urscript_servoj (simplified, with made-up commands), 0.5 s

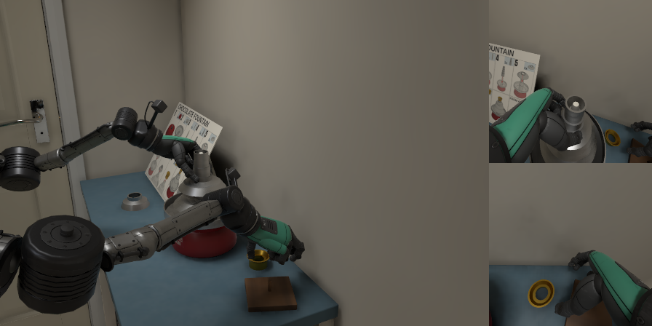R joints 79 26 -76 58 -135 49 -103, 745 -146 61, 19 35 -92, 89 -46 0, 78, tips 15 0 125, 24 93 125, 6 93 125, -10 40 66, -21 39 59. L joints 58 24 -39 95 22 -71 88, 673 73 193, 36 -56 -75, -85 -53 0, 28, tips 16 -17 124, 15 -75 125, 7 -45 63, -10 -43 56, -22 -42 51. Torso joints 222. Base. Camera 302 -835 567, 45 83 -33, 88 -48 0
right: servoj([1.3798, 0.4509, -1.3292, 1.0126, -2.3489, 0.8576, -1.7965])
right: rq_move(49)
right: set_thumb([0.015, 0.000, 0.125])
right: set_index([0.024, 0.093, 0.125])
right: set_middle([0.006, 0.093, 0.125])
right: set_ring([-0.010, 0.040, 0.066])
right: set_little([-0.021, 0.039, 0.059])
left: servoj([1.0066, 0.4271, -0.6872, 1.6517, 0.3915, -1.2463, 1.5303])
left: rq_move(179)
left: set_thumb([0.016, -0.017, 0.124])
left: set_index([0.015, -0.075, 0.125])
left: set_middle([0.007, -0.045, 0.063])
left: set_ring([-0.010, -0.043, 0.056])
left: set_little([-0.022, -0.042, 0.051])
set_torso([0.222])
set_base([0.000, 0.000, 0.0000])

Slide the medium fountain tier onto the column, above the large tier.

right: servoj([1.3800, 0.4511, -1.3292, 1.0134, -2.3492, 0.8580, -1.7959])
right: rq_move(48)
right: set_thumb([0.015, 0.000, 0.124])
right: set_little([-0.021, 0.039, 0.060])
left: servoj([1.0043, 0.4311, -0.6844, 1.6579, 0.3932, -1.2492, 1.5300])
left: rq_move(170)
left: set_thumb([0.015, -0.014, 0.124])
left: set_index([0.015, -0.078, 0.126])
left: set_middle([0.007, -0.045, 0.062])
left: set_ring([-0.011, -0.043, 0.056])
set_base([0.000, 0.000, 0.0001])
